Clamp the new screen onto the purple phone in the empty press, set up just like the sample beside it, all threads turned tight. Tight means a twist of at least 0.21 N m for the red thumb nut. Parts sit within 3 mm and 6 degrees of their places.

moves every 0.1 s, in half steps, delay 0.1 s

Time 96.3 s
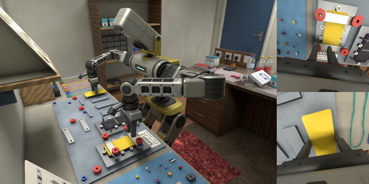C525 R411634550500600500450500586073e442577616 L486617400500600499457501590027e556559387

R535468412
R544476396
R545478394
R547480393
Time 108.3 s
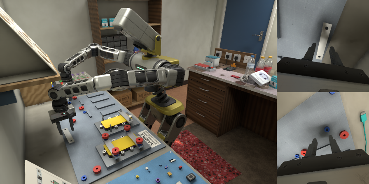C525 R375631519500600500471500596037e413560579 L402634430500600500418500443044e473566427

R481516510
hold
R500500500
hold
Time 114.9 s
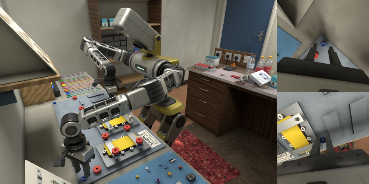C525 R457622475500600500465500594018e417543530 L440634365501600501413500549037e505565393

R543518477
R520512489
R506504497 L499500502
R500500500
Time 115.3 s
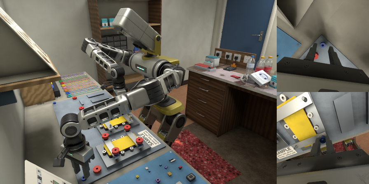C525 R467625470500600500465500594018e422544519 L440634365500600500413500549037e505565393

hold
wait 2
R498502499
R497504501 L500502500
R497514501 L501516503
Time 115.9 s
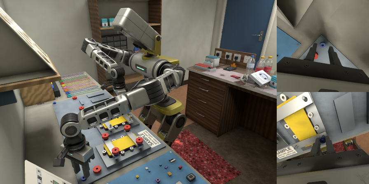C525 R467625470500600500465500594018e422544519 L440634365500600500413500549037e505565393

R500524500 L502532504
R500520500 L502532501
R500510500 L500522500499500502500
R500504500
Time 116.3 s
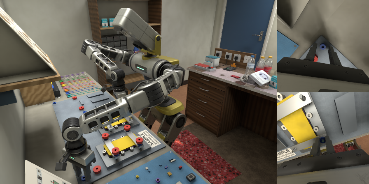C525 R467629470500600500464500593018e421546518 L440639366500600500413500548037e505568393

R500502500
L500500500
hold
R500500500500500500513 L500500500500500500478
hold
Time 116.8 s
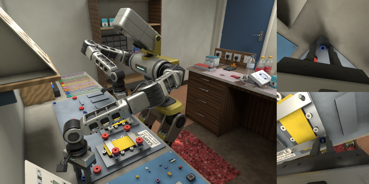C525 R467629470500600500465500594018e421546518 L440640366500600500413500549037e505568393

hold
L500500500500500500494
R497496501 L502496501
R488478505500504500500 L505478512
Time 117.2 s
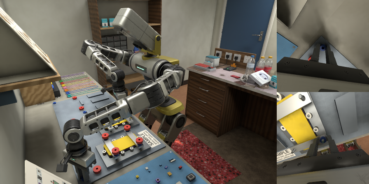C525 R467629470500600500465500594031e421546518 L440640366500600500413500549019e505568393

R474462513500508500500 L506458529
R444466525502514501500 L515446559
R415478536502520501500 L522444586e544444491
R401492544500524500500 L526444600e541444496
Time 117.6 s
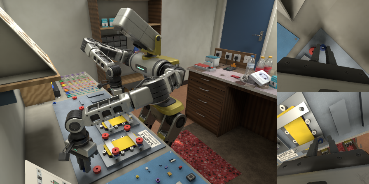C525 R460623473500600500471500596031e418543526 L442633373499600500413500549019e510562391

R396504549500526500505 L528444604
R392508547500526500500e481512589 L529450606
R393510545500526500500e488512581 L528456608
R393510545502526501500 L530474612
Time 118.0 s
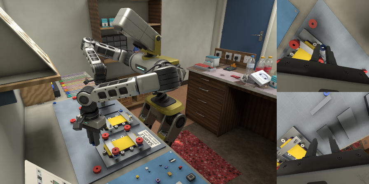C525 R437623483500600500489500599036e412546547 L448621395499600499413500549019e519551391

R394508548502526501500 L531494615
R395508546499526502500 L528514608
R393510545499526502500 L524526599
R393510545502526501500e503514539 L517530574e475494511
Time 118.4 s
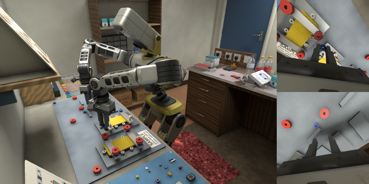C525 R414625493500600500510500600036e411550562 L454619420500600499413500548019e519546392

R394508548502526501500e503512527 L512528548e481498510
R395506546500526500500e501514522 L507518525e489502503
R395508546500526500500 Le495502501
R393510545501526503500
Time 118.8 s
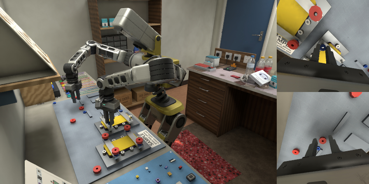C525 R390627503501600500529500596036e412554570 L457624432500600499413500548019e514546394

R393510545501526503500
R393508545502526501500
R396510544500526500500
R403514541499524502500
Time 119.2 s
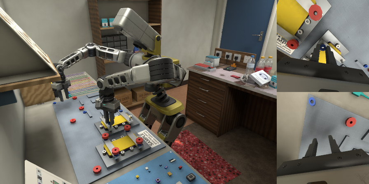C525 R366629514501600500548499588036e410558568 L457624432500600500413500548019e514546394

R412516537501520503500
R432518526501516503500
R452518516499512502500
R475510507
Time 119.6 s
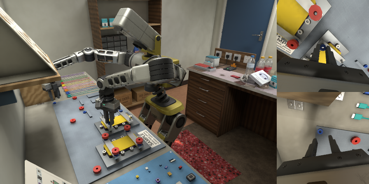C525 R347632522500600500562500579036e408565559 L457624432500600500413500548019e514546394

R493504500
R499500497502500501500
hold
R500500500
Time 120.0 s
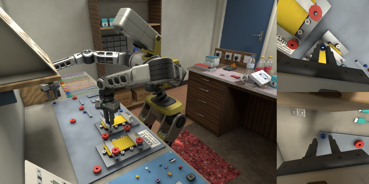C525 R344634523500600500564500577036e407567556 L457624432500600500413500548019e514546394

hold
L501504498
R500502500 L503510499
R502518501 L503520499
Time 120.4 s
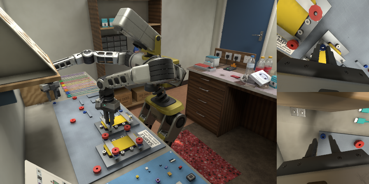C525 R344634523500600500564500577036e407567556 L457625431500600500413500548019e514546394

R502532501 L500524500
R502532501 L500520500
R500522500 L500512500
R500512500
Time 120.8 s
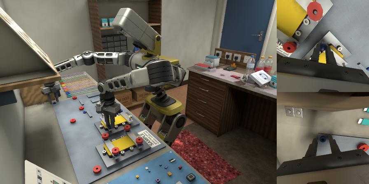C525 R344639523500600500564500577036e407570556 L457629431500600500413500548019e513548394

hold
hold
hold
R500498500500500500479 L500500500500502500512
hold
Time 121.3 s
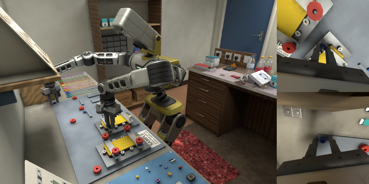C525 R344640523500600500564500577036e407571556 L457629431500600500413500548019e513548394

hold
hold
R510492494500500500494 L499488490500490500500
R525474484 L496468475500474500500
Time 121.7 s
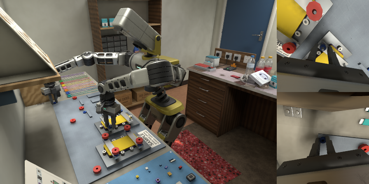C525 R345640523500600500564500577019e407571556 L458629431500600500413500548031e513548394

R549464466e506458529 L495454453500452500500
R578468445e508452530 L492452429502428501500e538482494
R595474435e509458524 L490462413502412501515e535486495
R602476431e509464512 L490480409500408500500e524494495
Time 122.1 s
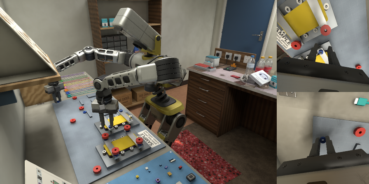C525 R358633514499600500564500577019e408562562 L456620419499600500400499507031e519545393

R603480430 L489492411501408498500e516516488
R603484425 L489500411500410500500e510524487
R605486426 L490514409500410500500
R604488428 L491528412500408500500e497532489
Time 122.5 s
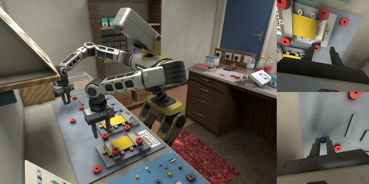C525 R380629498499600501564500577019e410555562 L454618399500600501420500440046e524547391

R604488428 L490542413500410500500e493540489
R604488428 L490554413498414499500e482536495
R603488430 L490554425497426501500e479532497
R603488430 L492546445499444502500e487538495
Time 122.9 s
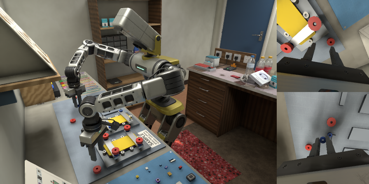C525 R404626483500600500563500577019e411550552 L452628380501600500474501403046e521555389

R602488427 L496530467499466502500
R602488427 L498512487500486500500
R602490431e527480421
R595492435
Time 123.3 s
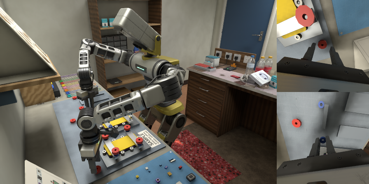C525 R426624467500600501564500577019e414546536 L451634374500600501497501400046e519560388

R580498445
R560510460
R535512476 L500500500
R513506489
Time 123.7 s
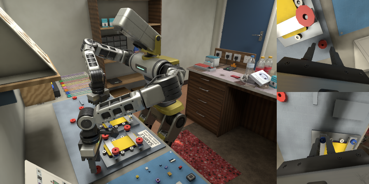C525 R442624456500600501564500577019e420545521 L451634374500600500496500400046e519560388

hold
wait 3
R499502502
R496504502
R497514501
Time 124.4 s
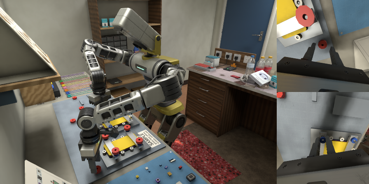C525 R443625456500600500564500577019e421545519 L451634374500600500496500400046e519560388

R500524500
R500520500
R500510500
R500504500
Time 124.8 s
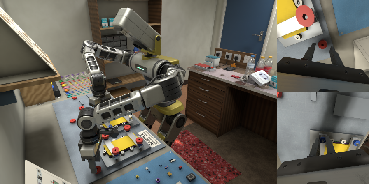C525 R443629456500600500564500577019e420547519 L451634374500600500496500400046e519560388

hold
hold
R500500500500500500512
hold
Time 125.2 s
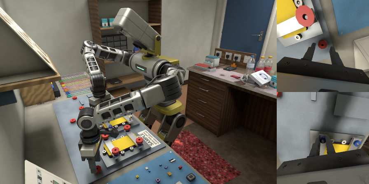C525 R443629456500600500564500577019e420547519 L451634374500600500496500400046e519560388

hold
hold
R497498501500498500500
R486484513500490500500
R470470529500478500500
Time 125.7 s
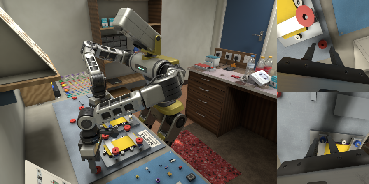C525 R442629456500600500563500578031e420547519 L451634374500600500496500400046e519560388

R446480550500462500500
R423502569500446500503e467508582
R413518579500438500500e466520591
R413522579500438500500e472524592
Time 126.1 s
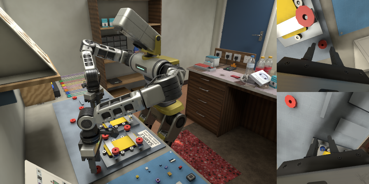C525 R431626466500600500539500592031e415547532 L451634374500600501496501400046e519560388

R418524575500440500500e480526583
R426524568500446500500e487526571
R441524554502458501500
R459520536502470501500
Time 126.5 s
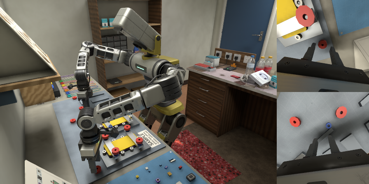C525 R413631483500600499496501600034e410553551 L451634374500600501496500400046e519560388

R480512519502484501500
hold
R500500500500500500500
hold
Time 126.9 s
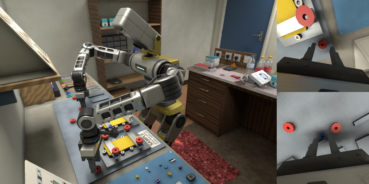C525 R407634488500600500481500598034e409555556 L451634374500600500496500400046e519560388

hold
R498516499
R498532499
R500532500
R500520500
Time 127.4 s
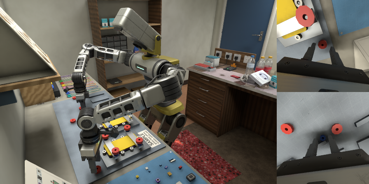C525 R407637488500600500482500598034e409557555 L451634374500600500496500400046e519560388

R500510500
R500504500500500500481
hold
hold
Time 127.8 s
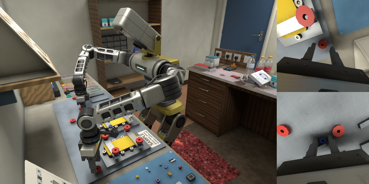C525 R407640488500600500482500598020e408559554 L451634374500600500496500400046e519560388

hold
R501496498500500500494
R501474498
R507450495
R533438482
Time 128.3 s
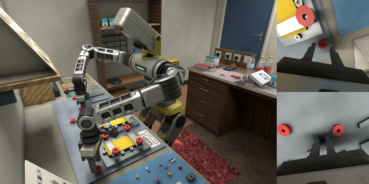C525 R407639487500600500482500598019e409558555 L451634374500600500496500400046e519560388

R564438465e512458468
R583446451
R594456445
R599462444
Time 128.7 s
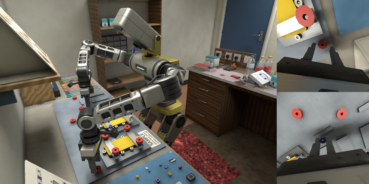C525 R419625480500600500482500598019e411549549 L451634374500600500496500400046e519560388

R599464444
R599468444e532468424
R600474442
R603484441
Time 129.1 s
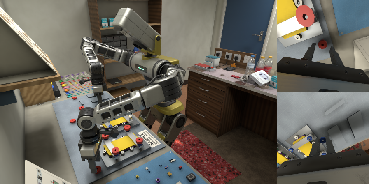C525 R439618470500600500482500598019e416543533 L451634374500600500496500400046e519560388

R603494441
R603498441
R600502442e561496418
R593516447
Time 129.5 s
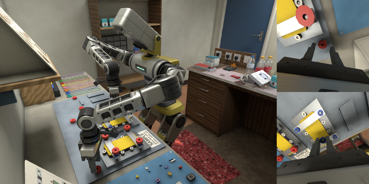C525 R464615455500600501482499598019e427541513 L451634374500600500496500400046e519560388

R577532454
R545542473
R517544491
R503528499
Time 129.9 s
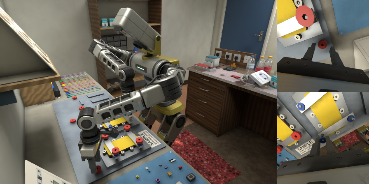C525 R481621446500600501482499598019e438544499 L451634374500600500496500400046e519560388

R499510502
hold
hold
R498500499
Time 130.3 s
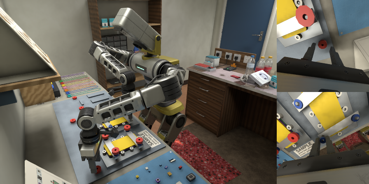C525 R481624446500600500482500598019e438545498 L451634374500600500496500400046e519560388

hold
L502504501500500500496
R497504501 L503512502500502500500
R497512501 L503520502
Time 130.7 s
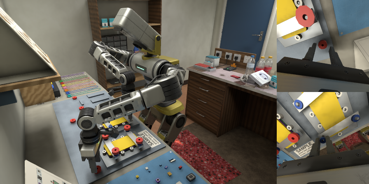C525 R481624446500600500482500598019e438545498 L451634374500600500496500400042e519560388

R498522499 L500524500
R500524500 L500522500
R500516500 L500516500
R500506500 L500508500
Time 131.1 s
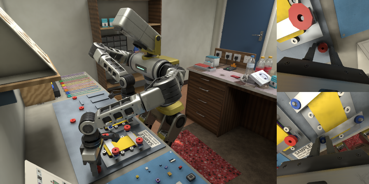C525 R481629446500600500482500598019e438547498 L451639374500600501495501400042e519562388

R500502500
hold
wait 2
R500500500500500500512 L500500500498500499482
hold
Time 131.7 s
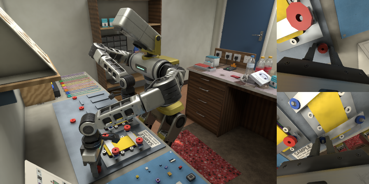C525 R481629446500600500482500598019e438548497 L451640374500600500495500400042e519563388

hold
hold
R496486502 L499488506502494501500
R489464507 L502464517502482501490
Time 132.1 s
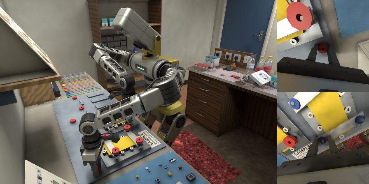C525 R481629446500600500482500598031e438548497 L451640374500600500495500400031e519562388

R464456523500498500500 L504444537500460500500
R433462545500496500500 L507436557500432500500
R412476558500496500500e443476580 L506436570500416500500
R401492563500496500500 L507442576501412498500e512452511
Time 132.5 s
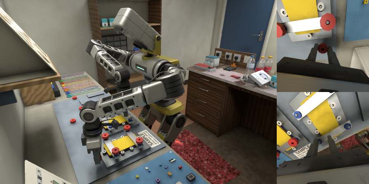C525 R475622449500600500481500598031e431544506 L452631380500600500518500402031e522556388

R400502565500496500515 L509452577503410499500e505452515
R399504567502496501500 L509462577503408499500e505464512
R400506565502496501500 L507474576501408498500e501484505
R399512564500496500500 L507488576500410500500
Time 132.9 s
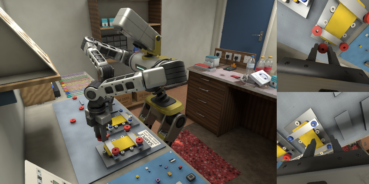C525 R450621465500600500477500597046e419542526 L454618399500600500581500441031e524547391

R399518564500496500500 L507498576500410500500
R400522565502496501500 L507502576502408501500
R403522564502494501500 L508510574503408499500
R401522563e491522576 L508520574503410499500
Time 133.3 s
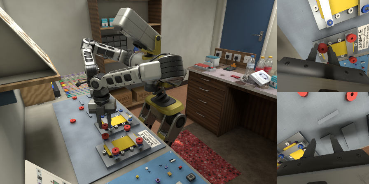C525 R431623478501600499475501597046e412547546 L455616413500600499600500497031e522543393

R404524563502496501500e496520567 L507526568502420501500
R412524558e499520557 L506530554500436500500
R426526548499496502500 L504524533501456498500
R446526534 L501510514
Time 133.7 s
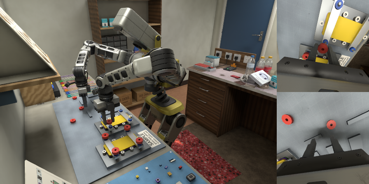C525 R407629493501600500471500596046e410553562 L457622430500600499580501560031e515539397

R470522520 L501502503502496501500
R489510507502500501500
hold
hold
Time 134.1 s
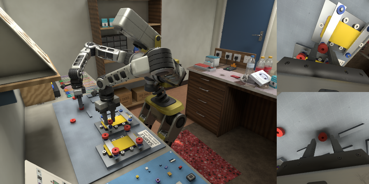C525 R399634498500600500470500595046e410556566 L457623432500600500574500567031e514539398

hold
L500504500
L500508500
L500512500
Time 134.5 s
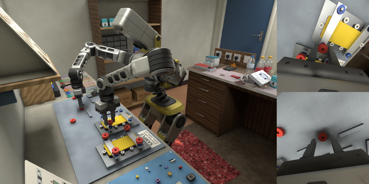C525 R399634498500600500470500595046e410556566 L457624432500600500574500567031e514539398

L500512500498508499500
L500508500498550499500e497506498
R498502499 L500508500500594500500e501516491
L500506500502614501500e503522488
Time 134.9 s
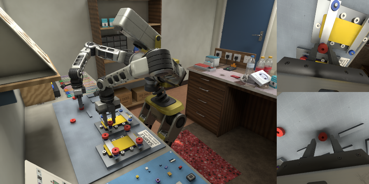C525 R400634498500600500470500595046e410556566 L457625432500600500589500546031e513540398

L500502500500616500500
L500502500499618502500
L500502500500618500500
L500502500500618500500
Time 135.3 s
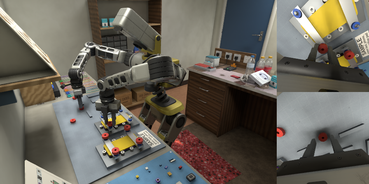C525 R399634498500600500470500595046e410556566 L458626432500600500592500460030e514544395

L500502500500618500500e505514491
L498502499500618500500
L498502499500618500500
L498502499499616502500e503512495
